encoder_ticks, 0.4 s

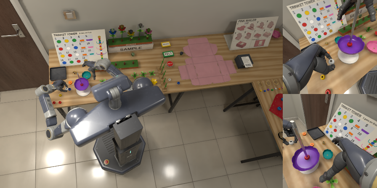R joints 10 29 -35 97 23 -78 29, 519 -2 173, -6 37 -93, 99 17 0, 96, tips 15 -27 115, 22 120 116, 4 120 116, -12 121 113, -28 117 93. L joints 59 43 -65 78 76 -74 -22, 504 207 108, -23 -35 -91, -84 54 0, 9, tips 16 -28 124, 15 -62 125, 7 -44 68, -10 -41 60, -22 -41 54. Torso joints 591. Base. Camera -352 165 1685, 31 -27 -91, -50 -86 8
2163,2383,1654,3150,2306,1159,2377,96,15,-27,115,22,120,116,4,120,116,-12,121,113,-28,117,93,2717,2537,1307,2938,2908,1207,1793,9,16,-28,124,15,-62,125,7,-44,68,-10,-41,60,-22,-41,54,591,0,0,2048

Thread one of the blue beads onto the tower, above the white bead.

2164,2383,1653,3150,2305,1159,2377,96,15,-27,115,21,119,115,4,120,116,-13,121,113,-28,117,92,2717,2625,1360,2948,2952,1151,1856,0,16,-33,123,16,-58,124,7,-43,68,-10,-41,60,-21,-41,54,591,0,0,2048
